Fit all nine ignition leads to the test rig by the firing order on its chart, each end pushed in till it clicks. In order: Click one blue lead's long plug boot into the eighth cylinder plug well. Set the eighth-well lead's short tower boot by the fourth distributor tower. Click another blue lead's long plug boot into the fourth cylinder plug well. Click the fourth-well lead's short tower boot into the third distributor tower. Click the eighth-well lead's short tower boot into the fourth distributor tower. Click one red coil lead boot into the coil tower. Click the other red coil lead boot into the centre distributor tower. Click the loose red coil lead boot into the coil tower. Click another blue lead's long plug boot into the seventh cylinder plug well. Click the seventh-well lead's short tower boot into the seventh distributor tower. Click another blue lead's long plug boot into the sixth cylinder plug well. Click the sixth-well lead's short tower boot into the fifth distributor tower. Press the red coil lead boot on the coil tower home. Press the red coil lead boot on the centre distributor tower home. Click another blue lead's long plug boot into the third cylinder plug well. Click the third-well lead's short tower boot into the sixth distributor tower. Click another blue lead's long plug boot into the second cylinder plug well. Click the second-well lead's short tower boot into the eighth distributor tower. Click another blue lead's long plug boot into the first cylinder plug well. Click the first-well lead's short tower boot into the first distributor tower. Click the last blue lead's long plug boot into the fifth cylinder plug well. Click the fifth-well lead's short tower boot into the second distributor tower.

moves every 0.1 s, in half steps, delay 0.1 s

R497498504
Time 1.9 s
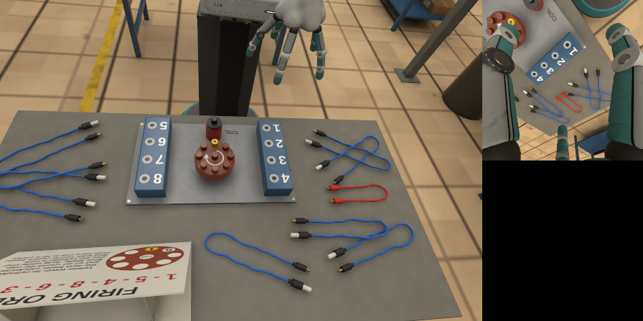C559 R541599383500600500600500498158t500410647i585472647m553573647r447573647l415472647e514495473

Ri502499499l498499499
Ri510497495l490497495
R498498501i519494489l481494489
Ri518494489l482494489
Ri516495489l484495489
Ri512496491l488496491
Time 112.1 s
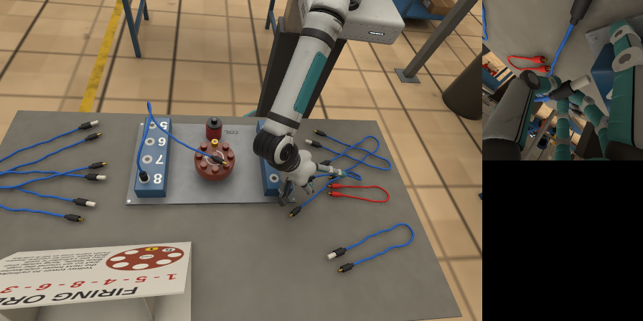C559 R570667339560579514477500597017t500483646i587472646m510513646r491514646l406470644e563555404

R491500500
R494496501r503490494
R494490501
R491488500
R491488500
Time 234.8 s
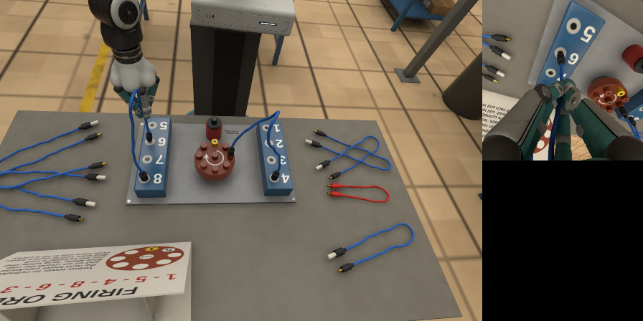C559 R453638366505599488591490459001t500494648i509498651m503506650r494511649l490494652e483504437

R499506503
R501506502
R501506502
R499506503
R499504503
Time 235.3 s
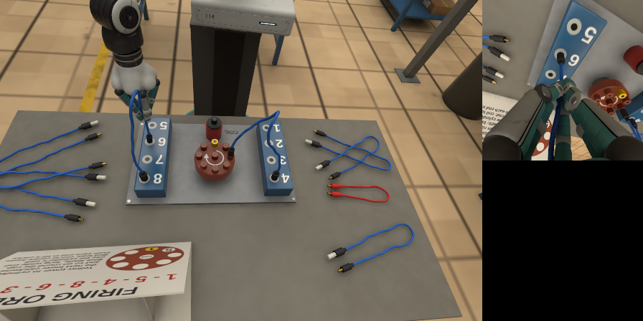C559 R453640366505599488591490459001t500494648i509498651m503506650r494511649l490494652e482505436

hold
hold
hold
Rl522510488
Rt500507495i483504491m493487492r507487491l517508491
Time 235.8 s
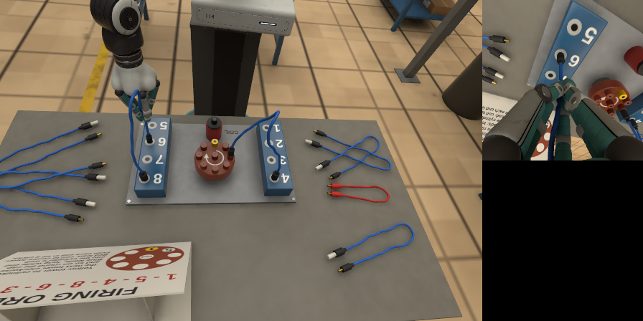C559 R453641366505599488591490459001t500494648i509498651m503506650r494511649l490494652e482505436

Rt500499497i495500495m500497496r502494495l503503496
Rt500492499i502498495m505504496r499499497l498502495
Ri504498495m506506496l494502496
Ri502499496m506506496l497504494
Rm503503499r500499499l499504494
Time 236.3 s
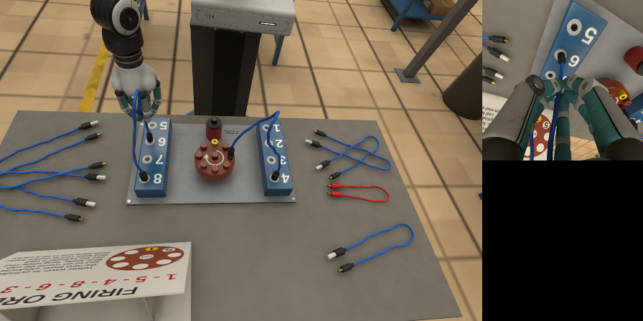C559 R453641366505599488591490459011t500487647i513496647m507510646r492512647l485494648e482505436

Rm501501501r500498499l501504495
R499500503m500499501
R499510503495500503500l502503498
R498522501487500506500t500501500l502503499
R500528500486500507500l503503500
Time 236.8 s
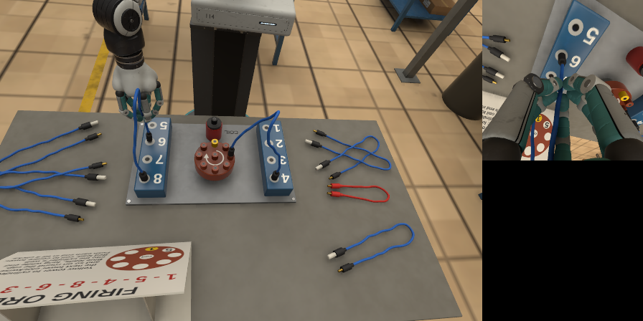C559 R453643366503599484591490460011t500486647i513496647m508511646r492512646l486496644e482505436

R500528500486500507500
R500528500486502507500r500499500l501500502
R498528501487502506500l500499502
R498528501r500499500
R498528501499500503500r500499500l500499501
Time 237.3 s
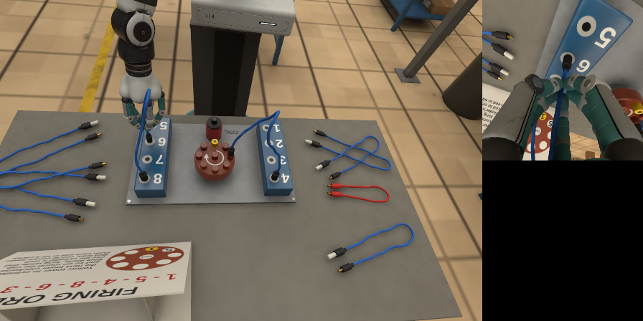C559 R452651365498596473591491460011t500487647i513496647m508511646r492511647l487497646e481507434

R498526501504500500500r500500501
R500526500508500498500r500501500
R500528500509500500500r500500499
R500526500509500500500r500500499
R499516503
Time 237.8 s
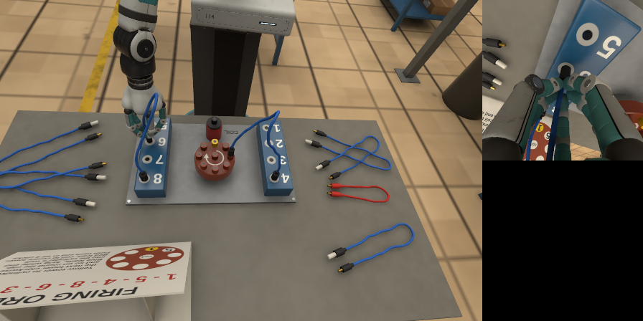C559 R452660364498598480591494460010t500487647i513496647m508511646r492511646l487496647e478512426

hold
hold
R501498502
R501498502
hold
hold
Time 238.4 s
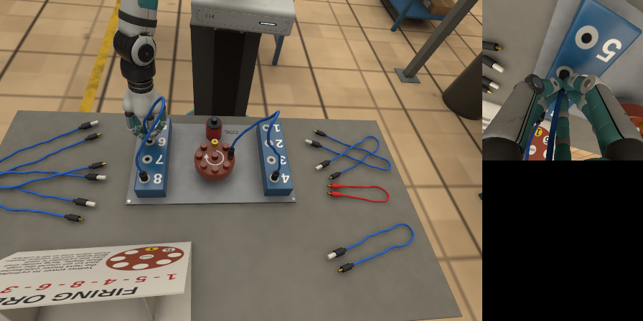C559 R452660365498598480591494460011t500487647i513496647m508511646r492511646l487496647e478513426

hold
Rt500504500i496501500m498498500r501498501l504501500
Rt500506500i495502500m497496500r502497501l505502500
Rt500506500i495502500m497496500r503496500l506502500
Rt500501499i492502501m496495499r501498499l502500499
Rt500502498m498498499r502497499l504501498
Rt500509496i491503494m495492495r506492495l510503495
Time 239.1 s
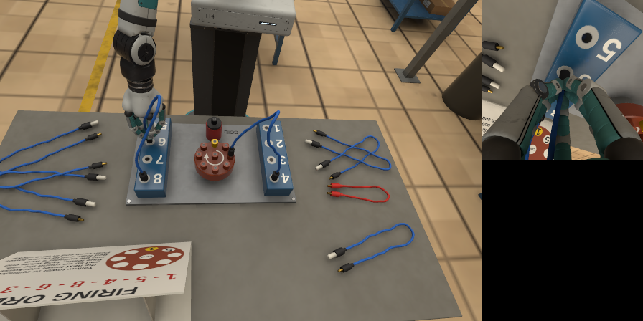C559 R452660365498598480591494459007t500489648i509497650m506510648r492510648l488497649e478513426

Rt500513494i487505489m492487491r510487491l517505491
Rt500515492i483506485m490484488r513484488l521506487
R500496500i482505487m490485489
R501488502
R501478502500500500500i484504489m491486490r511485489l519505488
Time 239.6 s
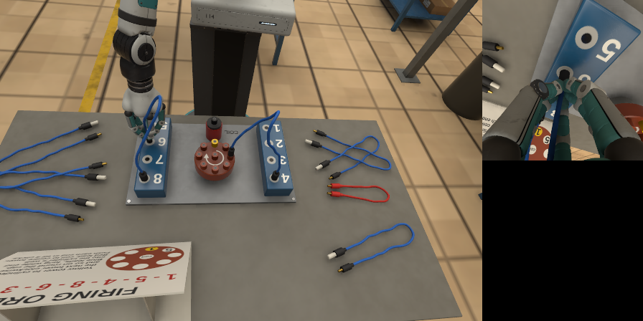C559 R452659365498598481591494459004t500491648i508498647m505509647r493510648l489497648e478512427

R501472502t500511494i488503492m493489492r508488491l515504491
R501466502
R501460502
R499456503r509488492
R499456503
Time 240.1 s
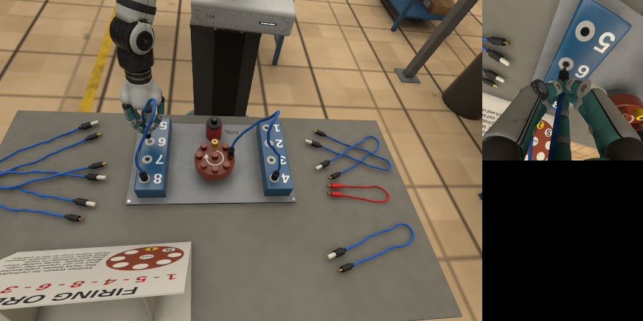C559 R452651365498598481591494459005t500491648i509498647m505509647r493510648l489497648e481507433

R499466503
R500484500
R500496500
hold
hold
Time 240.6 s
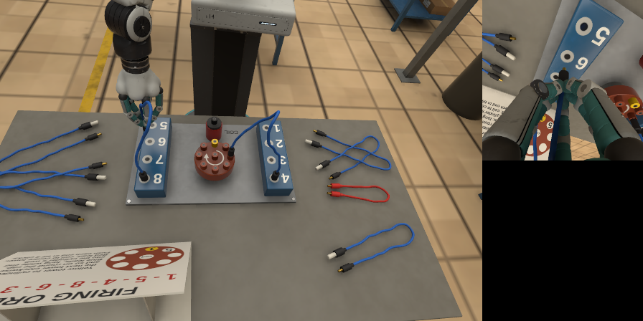C559 R452645364498598481591494459005t500491648i509498647m505509647r493510648l489497648e483506435

R519488489499498498500
R541480471499496498500
R555480458499494498500
R561486452498492496500
R566492452497492495500
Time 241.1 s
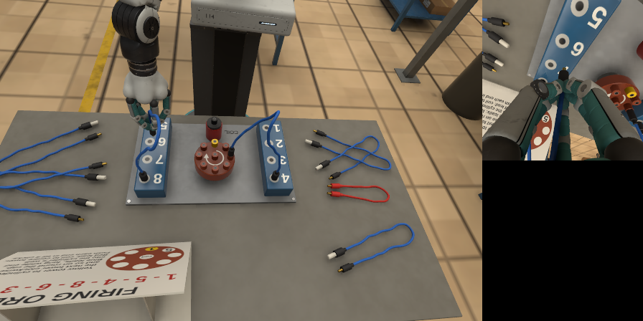C559 R462642357500598480593493463005t500491648i509498647m505509647r493510648l489497648e487506433

R567494451496494495500
R567496450496494497500
R565498450498492496500
R565498450497492495500
R567498456496492495500
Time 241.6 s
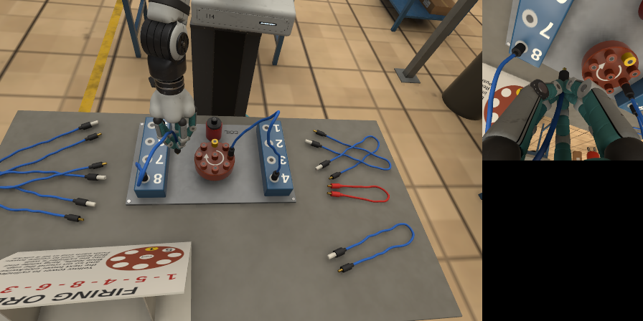C559 R480641343504598479595489469005t500491648i509499647m505509647r493510648l489497648e493509426

R573498471496492495500
R577498489498492496500t500509495i489502494m494490494r508489493l513504493
R576498514498492496500t500510494i488503493m493489493r508488492l515504491
R572498534497492495500t500511494i487503492m493488492r509487491l516504491
R559504538496494495500
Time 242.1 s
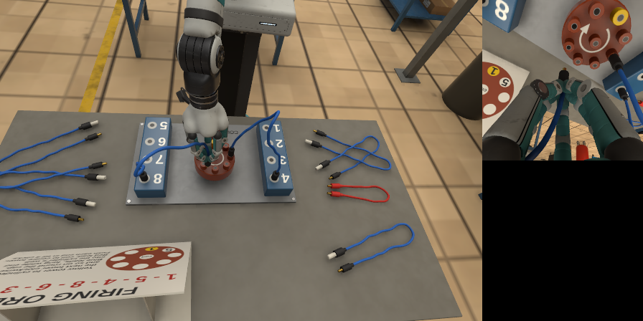C559 R501642339509597477596486477005t500491648i508498647m505509647r493510648l489497648e501508427

R543510533496496497500
R526520521499496498500t500508496i491502495m495491495r507490494l512503494
R512524510
R500516504l512503493
hold
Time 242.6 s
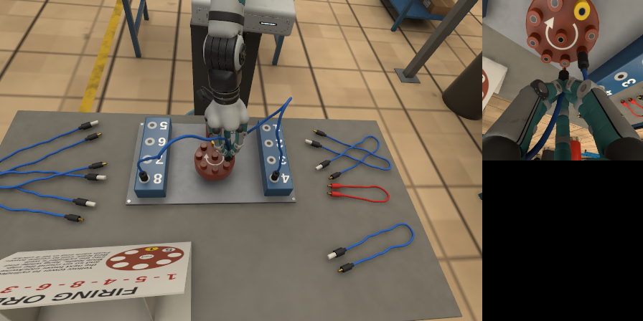C559 R510646345511596476597484480005t500491648i508498647m505509648r493510648l489497649e503508426

hold
R499498503
hold
hold
hold
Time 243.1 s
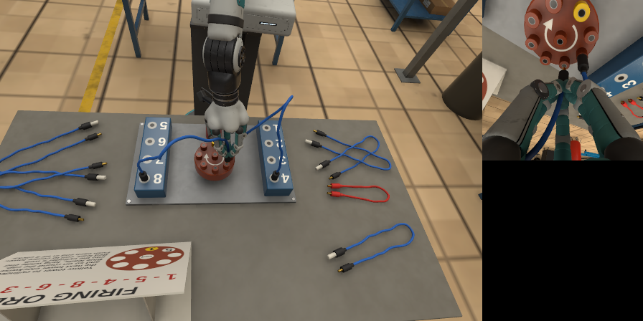C559 R510646345512596476597483480005t500491648i508498647m505509647r493510648l489497649e503508426

hold
hold
hold
R498502501
R496506502
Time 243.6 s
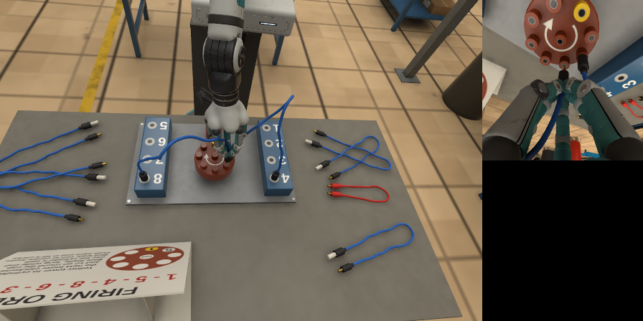C559 R510647345512596476597483480005t500491648i508498647m505509648r493510648l489497649e503508426

R496508502
R499506503
R499504503
R499504503
R498504501
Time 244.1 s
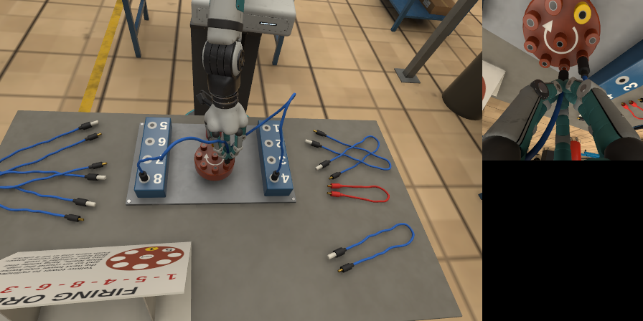C559 R510648345512596476597483480005t500491648i508498647m505509648r493510648l489497648e503509425

hold
hold
Rt500510494i489503493m494490493r508489492l514504492
Rt500511494i488503493m493489492r508488492l515504491
Rt500510494i489503493m494490493r508489492l514504492
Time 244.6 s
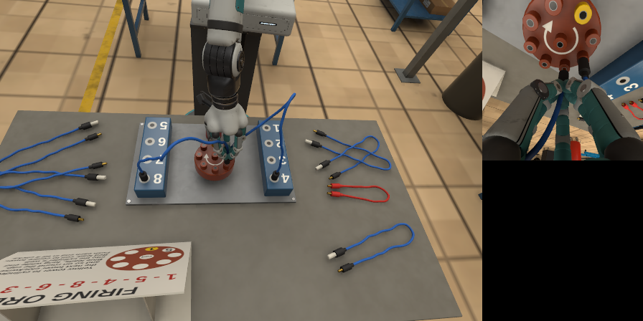C559 R510649345512596476597483480004t500491648i508498647m505509647r493510648l489497648e503509425

R498504501t500509496i491502495m495492495r507490494l512504494
R497508499
R498512501t500509495i490503494m495491494r507490493l513504492
R498516501t500510494i488503493m494489493r508488492l515504491
R498516501t500511494i487503493m493488492r509487491l516504491
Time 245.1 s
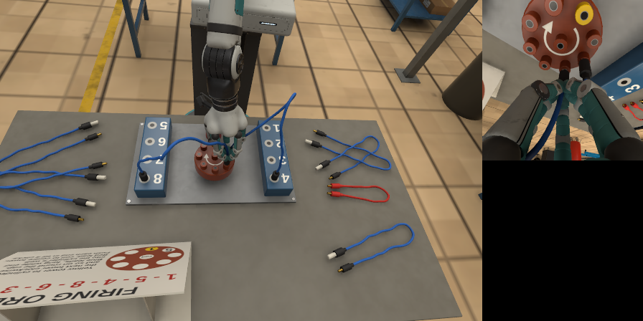C559 R510650344512596476596483480005t500492648i508498647m505509647r493510648l489497648e503510423

R499518503t500512493i486504492m492487491r510486490l517505490
Rt500513493i485504491m491486491r510485490l518505489
R499518503t500514492i484504490m491485489r511484488l519505488
Ri483505489m490484489r512483488l521506487
R499510503t500515491i482505488m489483488r513482487l522506486
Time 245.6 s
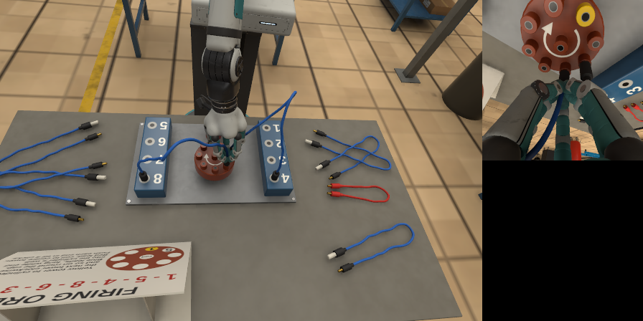C559 R509652345512596476597483480005t500492648i508499647m505509647r493510648l489497648e503511422

Rt500516490i481505487m489482487r513481486l523506485
Rt500517490i480506486m488481486r514480485l524507484
Rt500518489i478506485m487480485r515479484l525507483
Rm487480485
Rt500510492i487503490m492487489r509486488l516504488
Rt500494497i504498497m503501496r499500495l499499495
Rt500488498i516494500m510511499r492510499l488495498
Rt500482500i518493501m511513500r491512500l486495499
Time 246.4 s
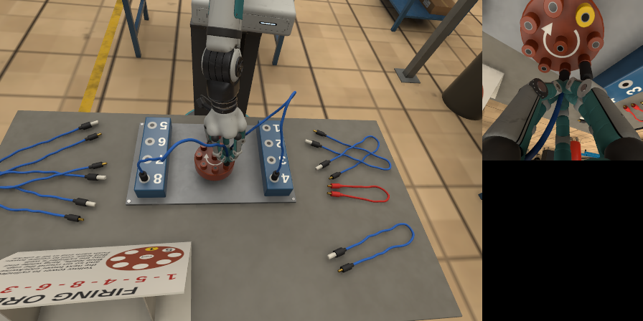C559 R509652345512596476597483480007t500489645i509498644m506509645r492510645l488496646e503511422

Ri517494502m511514502r492512501l485495501
Rt500493501i507498501m508510502r496505501l489496501
Rr499501501l497499501
Ri499500501
Rt500501500
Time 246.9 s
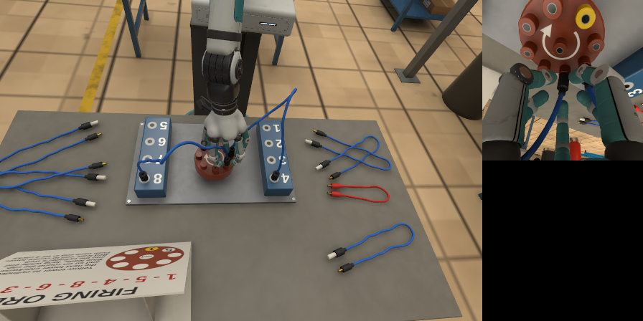C559 R509653345512596476597483480040t500473646i526492646m518524647r484522647l472491646e503511422

R499496503m501500500l502501500
R497486508m500499500
R494474519m499498500
R482468536m498497500l501501500
R472468547
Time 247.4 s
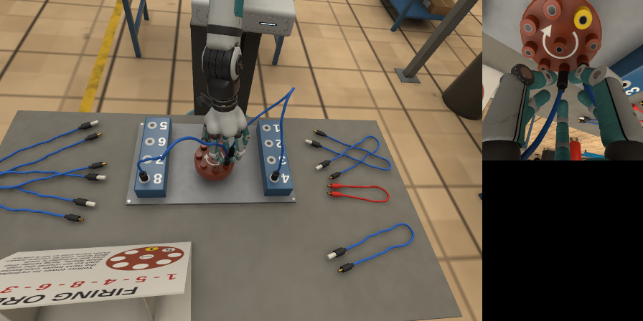C559 R509649347512596476597483480039t500474646i525492647m518524647r484521647l475492647e502508427

R471468554503496501500m499497500
R471466563503490501500
R471460577506476504500m504491499
R473454587510462506500m506490499
R488452588511456508500m505493499
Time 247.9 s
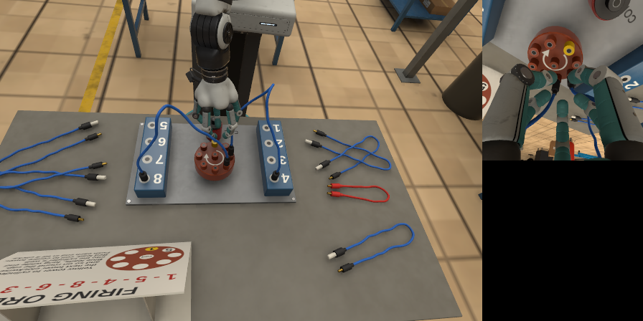C559 R502641361512597478598485488037t500474646i525492647m512524647r484521647l475492647e500501439

R508456585512452510500m500500499
R550468576513448514500m499502500
R587480564514446515500
R608490547512448516500
R618496531512450514500l500499500
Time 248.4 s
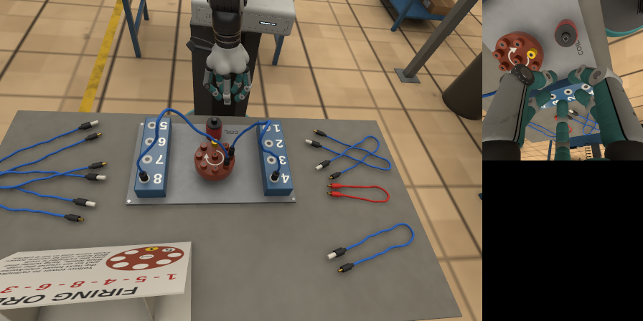C559 R513631385506600495593496537036t500474646i525492647m516520646r484521647l475492647e505495458

R623500511507450510500
R623502491504450505500
R617504471503450501500
R615508457502450499500
R614508451501452497500
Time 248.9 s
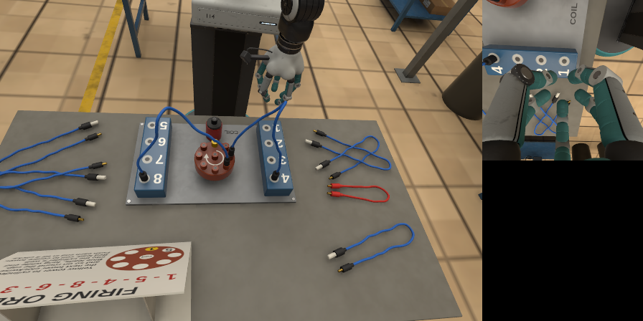C559 R546632383498600501566501575036t500474646i525492647m516520647r484521647l476492647e518499447

R614508451501452497500
R614508451498452496500
R609508453498456496500
R591504462499464498500
R566502472499472498500
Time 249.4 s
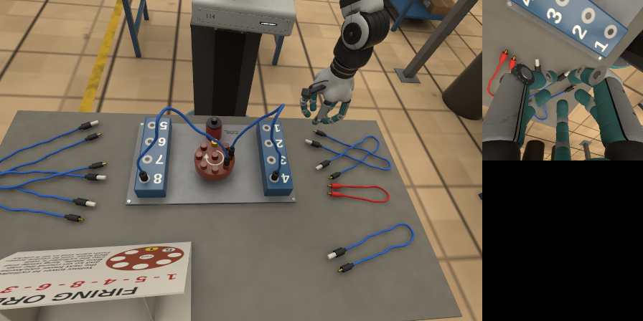C559 R576634370499600501529500596036t500474646i525492647m516520647r484521647l476492647e533509435

R533500486499484498500
R508500498
hold
hold
hold
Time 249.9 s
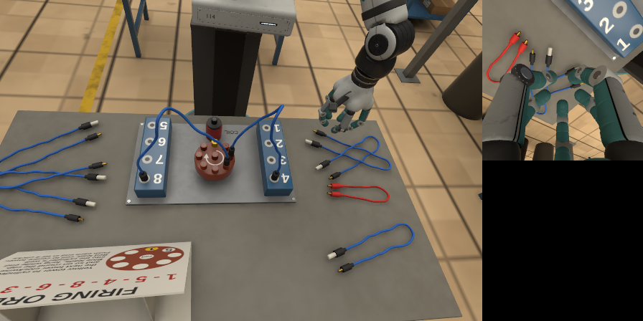C559 R583635367499600500519500598036t500474646i525492647m516520647r484521647l476492647e535511433

R498498501t500499500i501500500m500501500l499500500
Rt500491503i513496504m505508503r495507503l487496504
Rt500471506i533490506m517525506r483524506l457487505
Rt500450503i569478494m528540503r473538503l435479496
Rt500450498i571477482m529540498r470541497l436479485
Rt500467495i553483477m522530494r478531494l452484478
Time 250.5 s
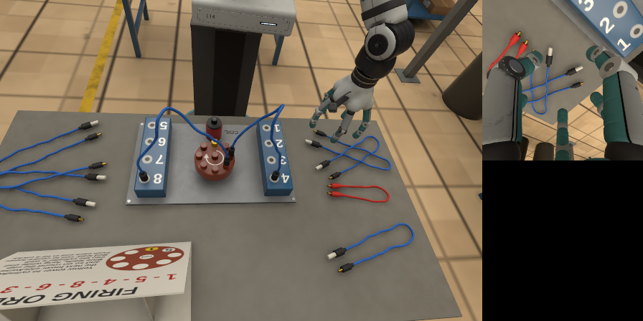C559 R583635367499600500519500598125t500426651i586472647m541556652r460556652l416472647e535511433

Rt500482495i524492484
Ri510497491r495507497l486496489
Ri505498495l494498496
R500502500t500506500i503499497m500500499r500499500l496499497
R510518484499496498500t500512500m497496500r503496500
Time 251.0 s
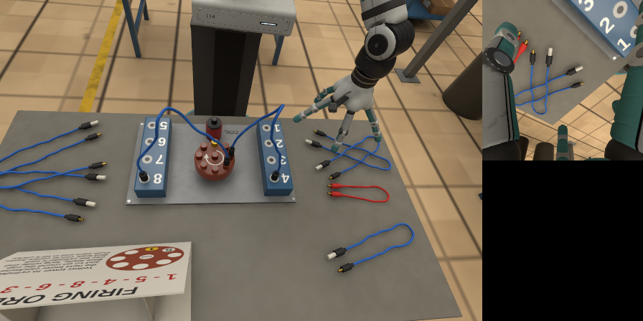C559 R583635367499600500519500598158t500410647i612464630m552572647r448572647l387463629e535511433

R522538467499490498500t500513500m495493500r505494500
R534560448500486500500t500510500m494492500r506492500
R543574434500482500500t500507500m494492500r506492500
R547582428499480498500t500505500m494492500r506492500
R547584428498480496500t500504500m494492500r506492500
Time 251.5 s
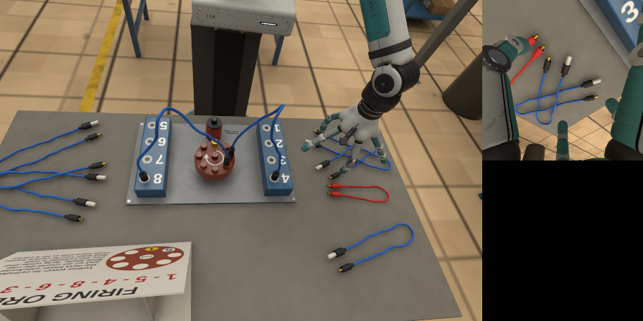C559 R594653352499600501505499600132t500427647i613463629m544560647r456561647l387463629e545529418

R547582428496482497500t500504500m494491500r506492500
R546578431497482499500t500506500m494491500r506491500
R539566443499484498500t500507500m493491500r506491500
R526548458498488496500t500507500m493491500r506491500
R512522479496494497500t500507500m493491500r506491500
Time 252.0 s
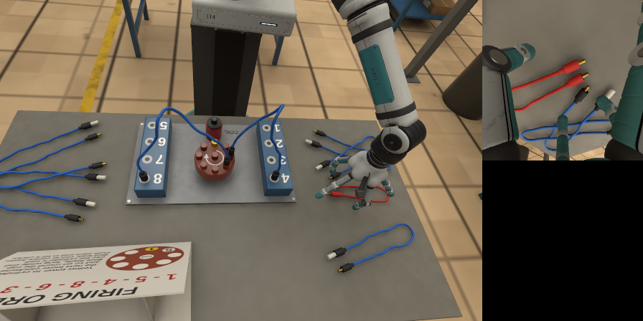C559 R604672336500600501490498599107t500435647i613463629m535548647r464549647l387463629e553555408

R502504495t500507500m493491500r506491500
Rt500508500m493491500r507491500
Rt500508500m493490500r507491500
Rt500509499m493490499r507491499
Rt500510499m493490499r507490499
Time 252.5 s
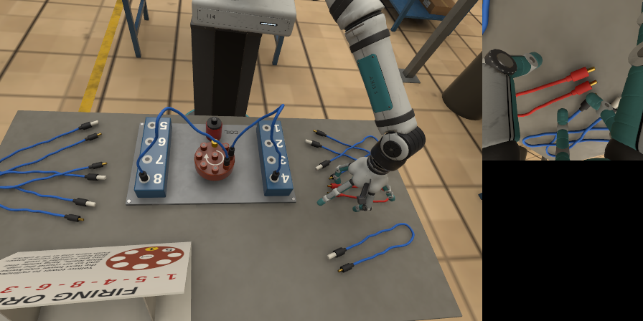C559 R606674334500600500489500599074t500448647i613463629m524533647r475534647l387463629e553560406

R498496501t500511500m493490500r507490500
R498494501t500511500m493491500r507490500
Rt500511500m493491500r507490500
Rt500511500m497496500r504495500
R498498501t500511500m497496500r504495500
